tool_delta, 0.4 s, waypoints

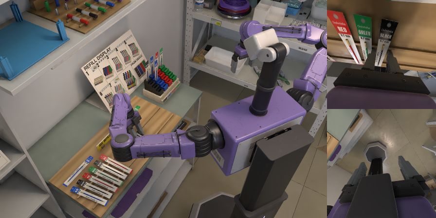R 373 968 1179, 0 100 0, 90 0 43, 94. L -147 1238 973, 34 91 -26, 60 0 80, 32. Base. Camera 1265, -1 73 68, 100 1 0

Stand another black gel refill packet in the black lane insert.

R500500500 L500500500500500500483 B500500500
